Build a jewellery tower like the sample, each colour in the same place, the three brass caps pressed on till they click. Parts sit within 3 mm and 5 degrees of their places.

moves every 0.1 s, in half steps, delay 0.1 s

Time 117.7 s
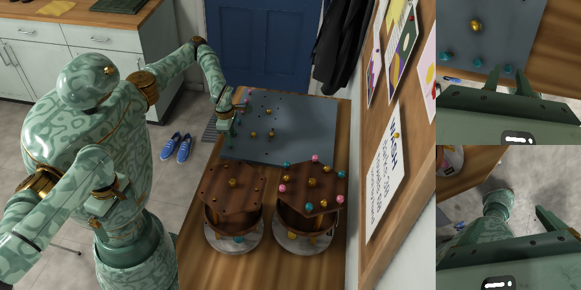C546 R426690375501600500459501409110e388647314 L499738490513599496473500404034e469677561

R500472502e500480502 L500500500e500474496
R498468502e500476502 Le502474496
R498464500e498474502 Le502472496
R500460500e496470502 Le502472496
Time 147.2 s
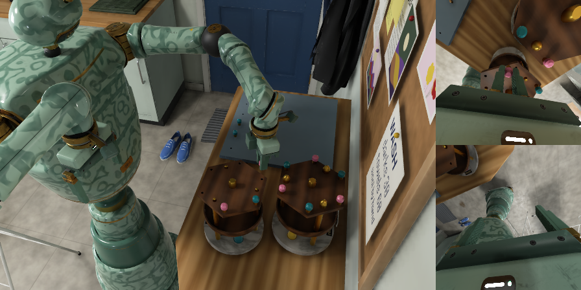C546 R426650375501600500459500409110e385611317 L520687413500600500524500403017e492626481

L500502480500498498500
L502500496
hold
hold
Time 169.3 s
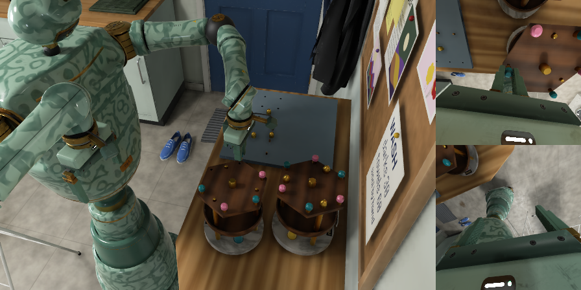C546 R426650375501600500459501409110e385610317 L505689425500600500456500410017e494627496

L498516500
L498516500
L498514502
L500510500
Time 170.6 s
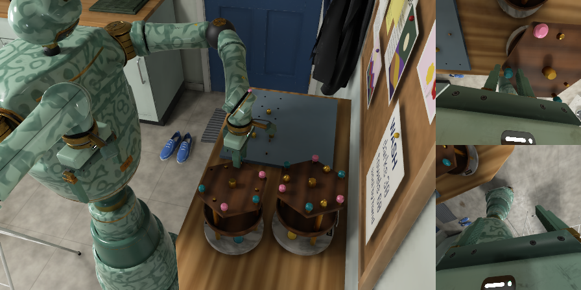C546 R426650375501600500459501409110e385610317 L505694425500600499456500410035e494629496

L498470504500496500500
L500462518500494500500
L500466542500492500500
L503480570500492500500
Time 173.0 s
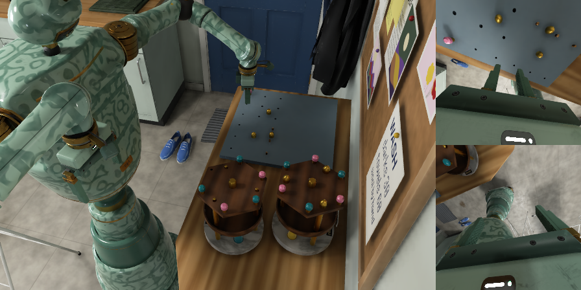C546 R426649375501600500459501409110e385610317 L518722536501600499494499400035e459637566

L512538601500490500500
L512538599502490500500
L512540601502490500500
L511538597500490500500
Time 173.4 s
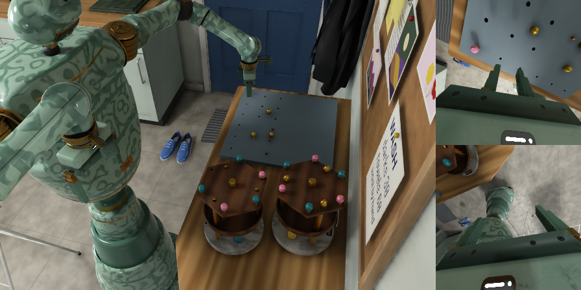C546 R426649375501600500459501409110e385610317 L520731557500600499501499400035e459639566

L511536589500490498500
L509532571500492498500
L507524552502494500500e522514482
L505514528502496500500e517506486
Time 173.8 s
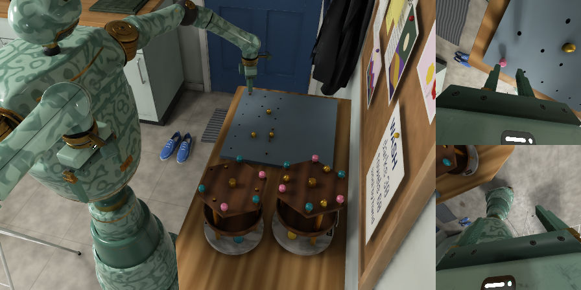C546 R426649375501600500459501409110e385611317 L522738573500600499507499400035e463643563

L503504510
hold
hold
hold
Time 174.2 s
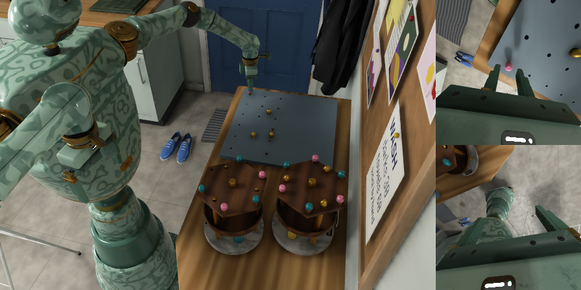C546 R426649375501600500459501409110e385611317 L523738575501600500507500400035e464643562

hold
L500500498
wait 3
L500512500
L502522500498500500500
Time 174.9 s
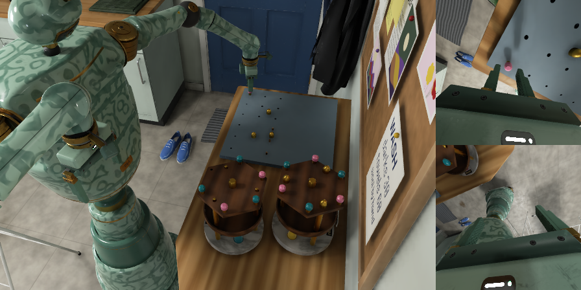C546 R426649375501600500459501409110e385611317 L523738574501600500508500400035e464643561

L502530500
L500528500
L498518500
hold
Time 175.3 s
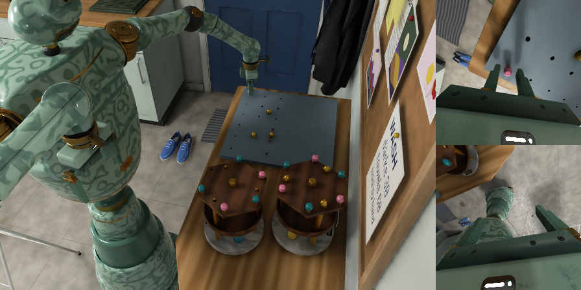C546 R426650375501600500459501409110e385611317 L523744574500600499507499400035e467647559

L500500500
L500500500500500500466
hold
hold
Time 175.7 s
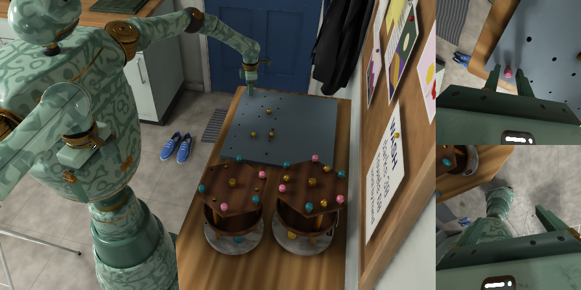C546 R426649375501600500459501409110e385611317 L523745575500600499508499400017e467647559

hold
L500496500
L500484500
L500472498
L495468488500502500500
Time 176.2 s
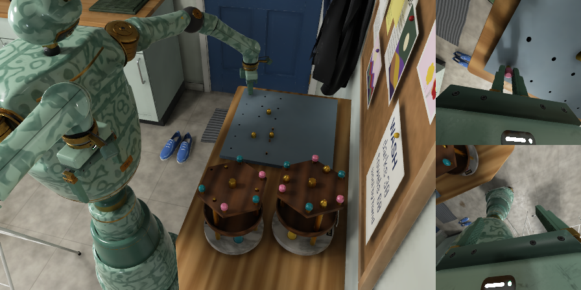C546 R426650375501600500459501409110e385611317 L523743574500600499508499400017e466645560

L492468475500504500500
L487464449500506500500
L481460425500508500500
L475458408500510500500
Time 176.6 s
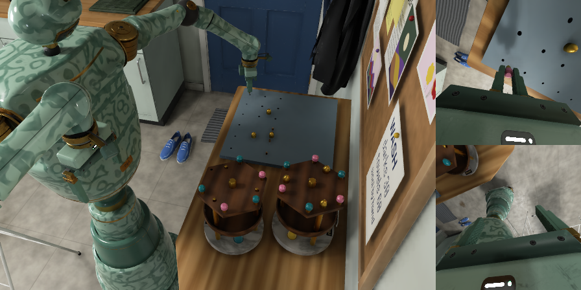C546 R426649375501600500459500409110e385611317 L521736567501600499504499400017e460640565

L473456402500510500500
L472456400500510500500
L474458400500508502500
L474460400498508502500
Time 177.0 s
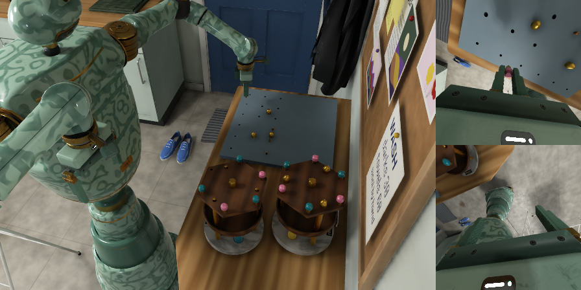C546 R426650375501600500459500409110e385611317 L515727546502600500497500400017e455637568

L474460400498510502500
L472460398500510500500
L472460396500510500500
L472462398498510502500
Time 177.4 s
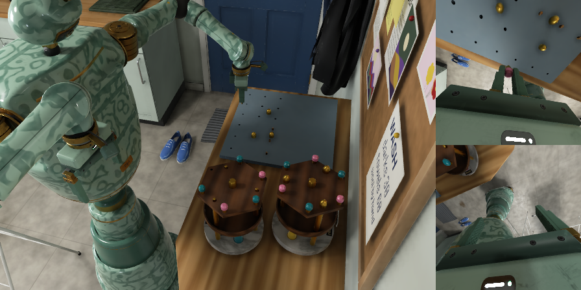C546 R426649375501600500459500409110e385611317 L510718525501600500490500400017e457637567

L472462398498510502500
L474462398500510502500e545496470
L472462398500510500500e550492461
L474462400500508500500e554490455
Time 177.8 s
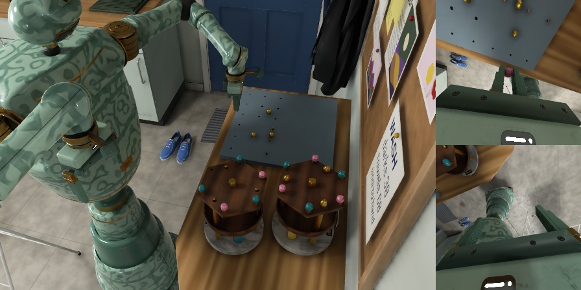C546 R426649375501600500459500409110e385610317 L504710504501600500483500401017e466636561

L472464400498508502500
L472464398498510502500
L472464398498510500500
L474466396500510500500
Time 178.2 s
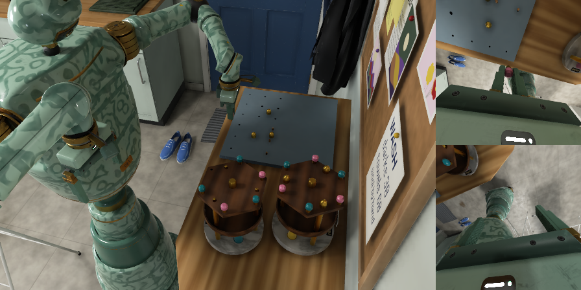C546 R426650375501600500459500409110e385610317 L498702483500600500477500403017e478634549

L476468394500510500500
L476472394500510500500
L476474394498510500500
L474474394498510500500
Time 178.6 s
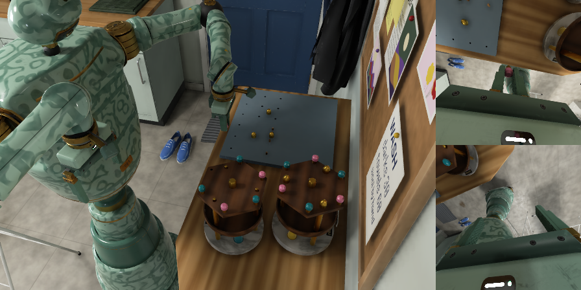C546 R426650375501600500459500409110e385610317 L493696461500600501470501405017e489630529

L476474394498510500500
L476476394498510500500
L476478396498510500500
L476480402498508500500
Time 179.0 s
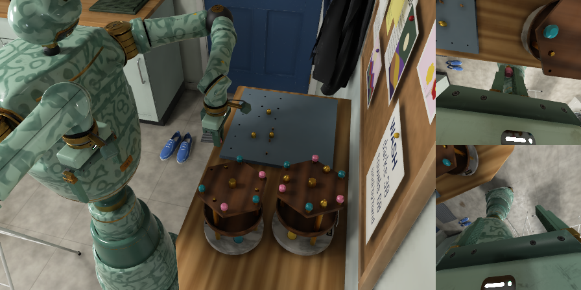C546 R426650375501600500459500409110e385610317 L488691438500600501463501407017e494626507

L479484410498508500500
L483492431500508500500
L490498457500506500500
L496500480
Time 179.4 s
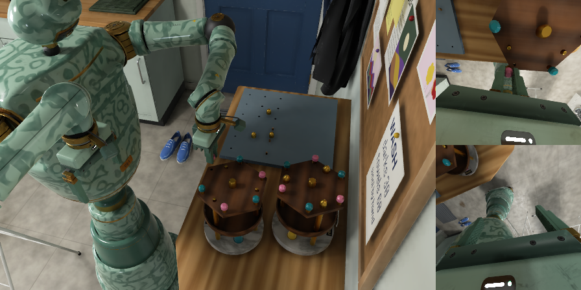C546 R426650375501600500459500409110e385610317 L484688422500600501458501409017e494625493

hold
hold
hold
hold
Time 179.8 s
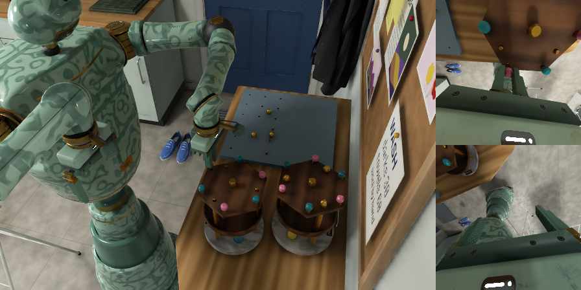C546 R426649375501600500459500409110e385610317 L484689420500600500457500410017e494625491

hold
hold
L498498504
hold
hold
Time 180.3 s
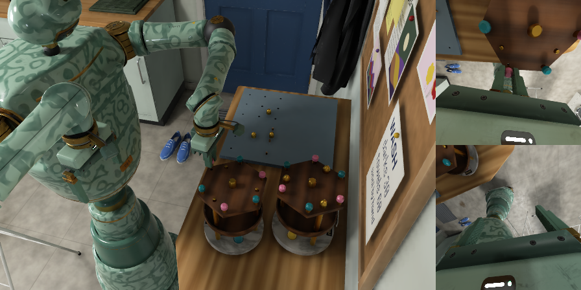C546 R426650375501600500459501409110e385610317 L484688420500600500457500410017e494625491

L500500500
hold
L500504500
L498510500
L498514500
L498516500
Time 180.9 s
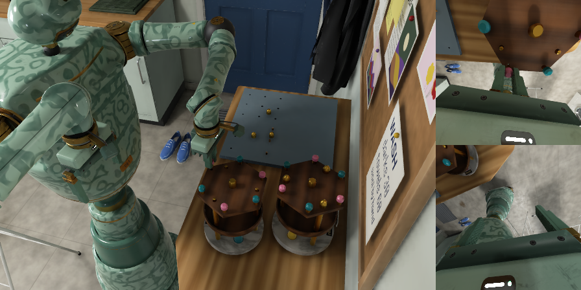C546 R426650375501600500459501409110e385610317 L484690420500600501457501410017e494626491

L500514500
L500514500
L500512502
hold
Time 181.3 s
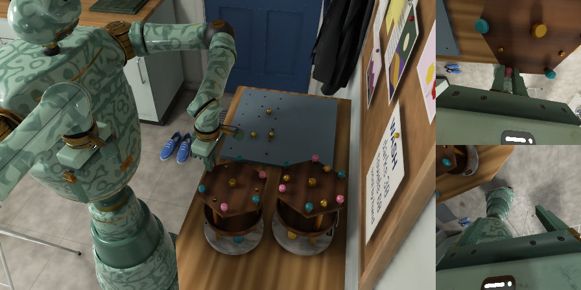C546 R426650375501600500459501409110e385610317 L484694420500600501457501410017e494628491

L498500500
hold
hold
L500500500498500500518
hold
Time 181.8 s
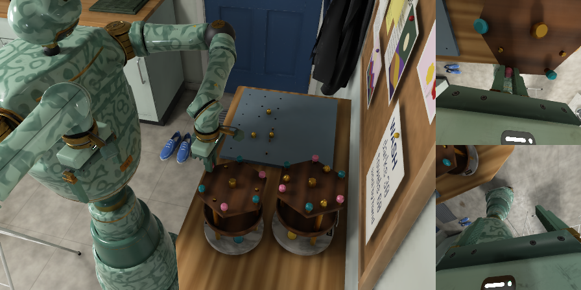C546 R426650375501600500459501409110e385610317 L484694420500600500457500410017e494628491

hold
hold
hold
L500488502
L500470504
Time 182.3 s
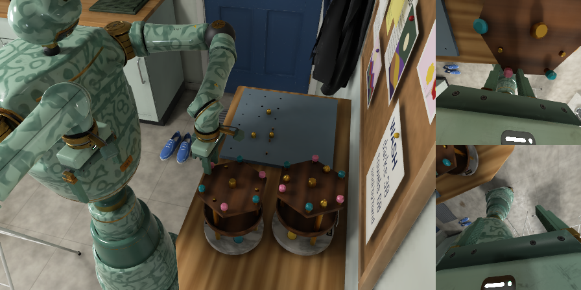C546 R426650375501600500459501409110e385610317 L484694420500600500457500410035e494628491

L506462518500498500500
L516468537500496500500
L526488560500496500500
L536506581502496500500
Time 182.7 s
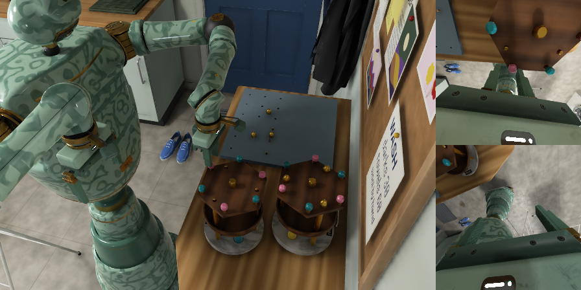C546 R426650375501600500459501409110e385610317 L486687425500600499459499409035e494624499

L541522592502496500500
L541532592500496500500
L541540591500496500500
L541544591502494500500
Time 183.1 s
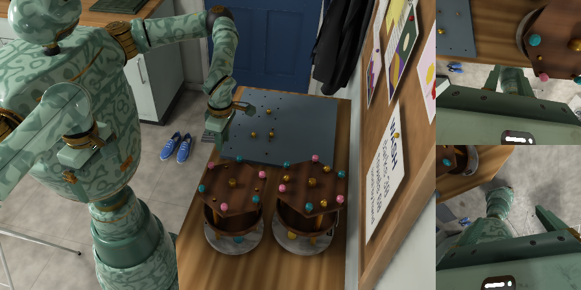C546 R426650375501600500459501409110e385610317 L495692444500600499461499408035e492629518

L539550589
L538554585500496500500
L536558583500496500500
L536558581502494500500
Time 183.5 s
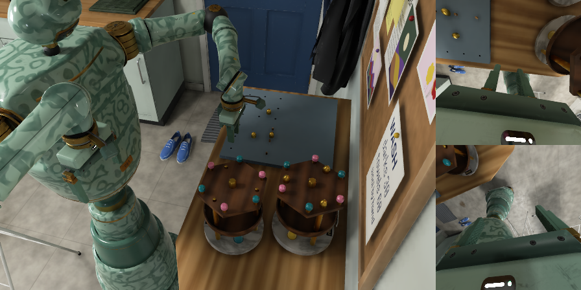C546 R426650375501600500459501409110e385610317 L502702460500600499464499407035e489634530

L534560581
L534560581500496498500
L534560581500496498500
L532560579500494500500
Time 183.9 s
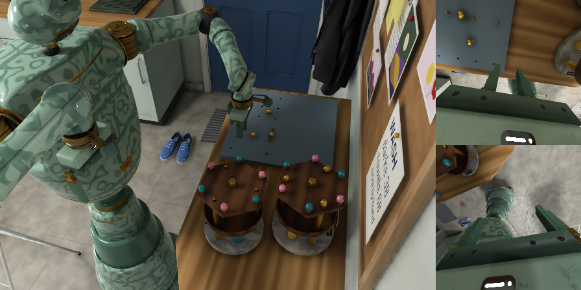C546 R426650375501600500459501409110e385610317 L510714477500600500467500406035e483640541

L532562577
L532564577500496500500
L531562573500496498500
L529558568500494498500
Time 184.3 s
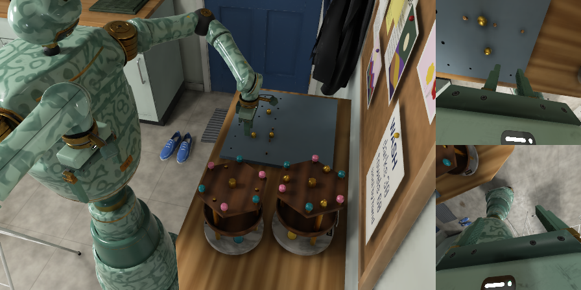C546 R426649375501600500459501409110e385610317 L517728493499600499470499405035e478644547

L521548554
L514536537
L508520517500498500500
L503506506
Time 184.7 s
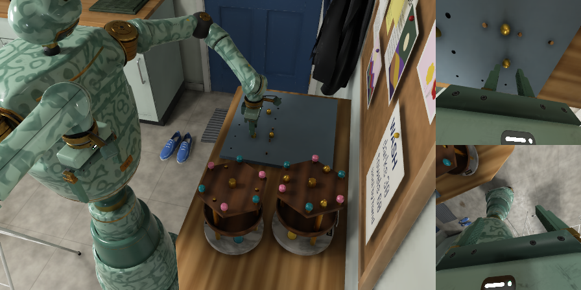C546 R426649375501600500459501409110e385610317 L522739506500600499472499404035e476648549

hold
hold
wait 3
L500498498
hold
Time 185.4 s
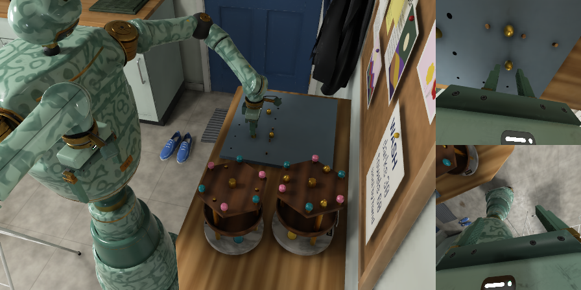C546 R426650375501600500459501409110e385610317 L522739506500600499473499404035e476648549

hold
L498500500
L498506500
L498514500
L500522498
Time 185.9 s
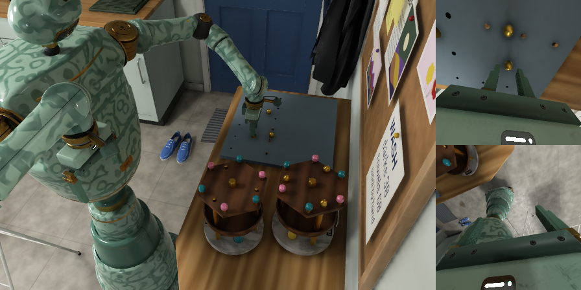C546 R426649375501600500459501409110e385610317 L522741505500600499473499404035e476649548

L500528500
L500528500
L500522500
L500512500
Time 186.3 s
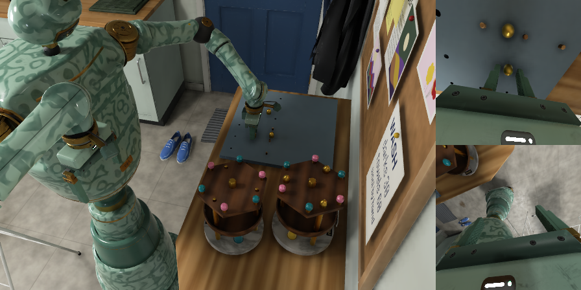C546 R426650375501600500459501409110e385610317 L522746505500600499473499404035e477652546

hold
L498498500502500500500
L498498500502500500466
hold
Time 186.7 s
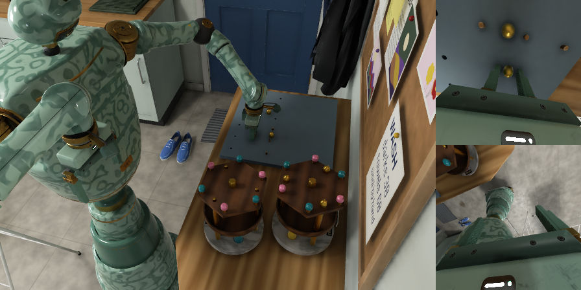C546 R426649375501600500459501409110e385610317 L522747505500600500473500404019e477652546

L500500500
hold
L500498500
L500486498
L499472490
L499458466500504500500
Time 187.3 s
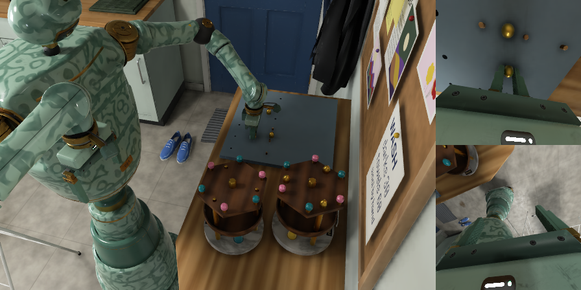C546 R426650375501600500459501409110e385610317 L522745505500600500473500404019e477651547

L496450442500508500500
L495442422500512500500
L494438414500516500500
L495434410500518500500e530478461
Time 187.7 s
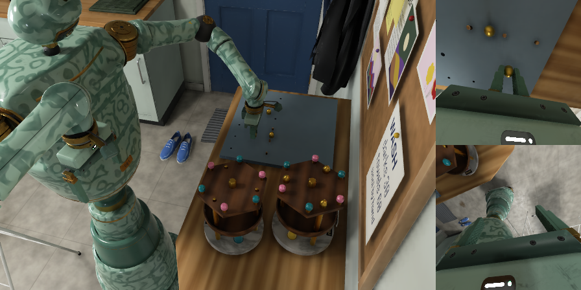C546 R426650375501600500459500409110e385610317 L521734492500600500467500406019e481648542

L495434408500518500500
L495434410500516500500
L495434410498516500500
L494434412500518502500
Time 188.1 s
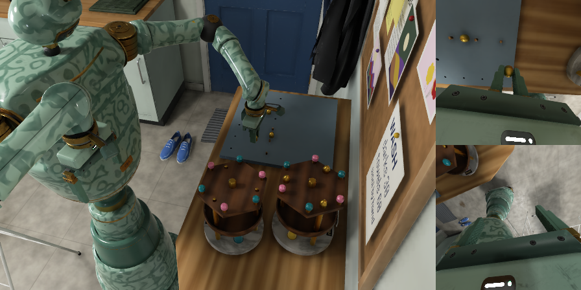C546 R426649375501600500459500409110e385611317 L520720473501600500455501411019e487643532

L495432410500518502500
L496432412500518500500
L496432412500516500500
L496432414500516500500
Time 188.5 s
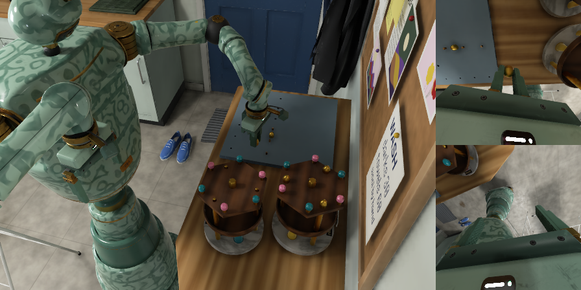C546 R426650375501600500459500409110e385611317 L519708457500600500445500416019e491639522

L496432412500518500500
L495436410498518500500
L493440406498518500500
L493448402500518500500
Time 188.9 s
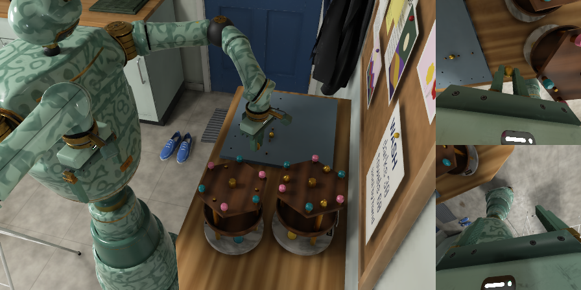C546 R426650375501600500459500409110e385611317 L518693436500600500434500425019e495631502

L492456400500516498500
L492470396500516498500
L490482394500518500500
L493502404500518500500
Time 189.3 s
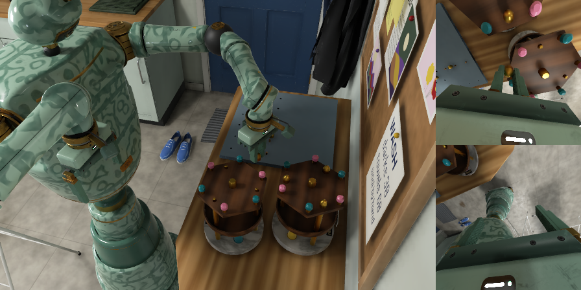C546 R426650375501600500459500409110e385611317 L517684415500600501425501434019e492628479

L494520418498516498500
L495532448498514498500
L498532476498510498500
L502522496
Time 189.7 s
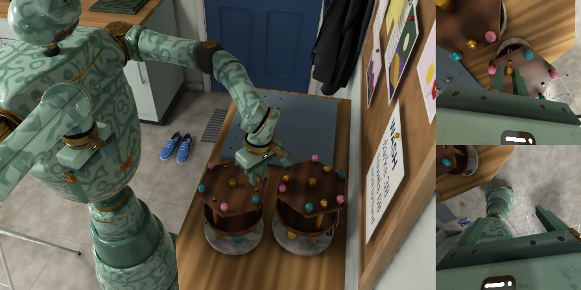C546 R426650375501600500459501409110e385611317 L516688400500600501418501443019e487633466

hold
L500502502
hold
hold
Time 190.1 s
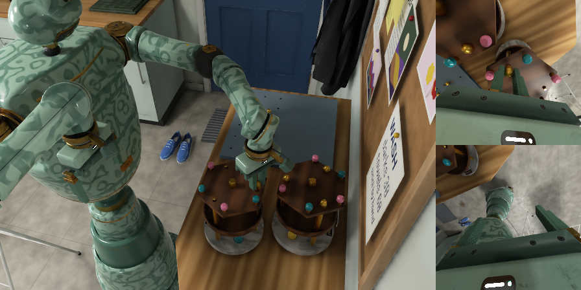C546 R426649375501600500459501409110e385611317 L516690399501600500418500443019e487634466

hold
hold
L500498502
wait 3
L498506502
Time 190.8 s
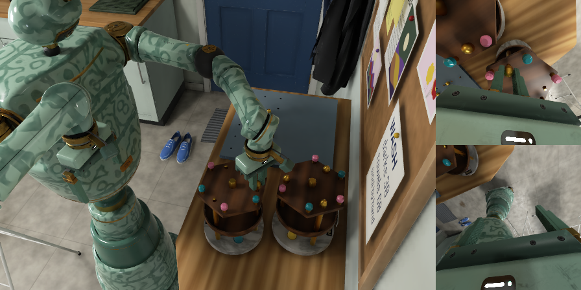C546 R426650375501600500459501409110e385611317 L516690400501600500418500443019e487634466

L498512502
L498516502
L498514500
L498514500
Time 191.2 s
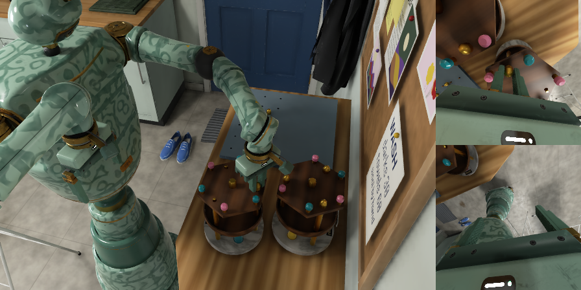C546 R426650375501600500459501409110e385611317 L516693400501600500418501443019e487635466

L500512500
L500508500
hold
hold
hold
